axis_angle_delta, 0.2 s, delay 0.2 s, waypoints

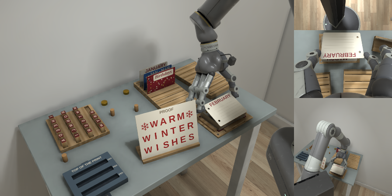R 240 -351 79, -22 37 -90, 83 55 2, 133, tips 0 -80 176, 30 111 167, 0 76 178, -30 111 167. Base. Camera 445 464 692, 5 -80 -60, -100 -4 -2

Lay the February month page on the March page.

position: 0.8 -0.9 -1.4; rotation: -0.83 0.50 -0.25 1.3; gripper: 11.8; thumb: 0.0 0.3 0.1; index: 0.0 0.0 0.0; middle: 0.0 -0.4 0.1; ring: 0.0 0.1 -0.1
base: 0.0 0.0 -0.1
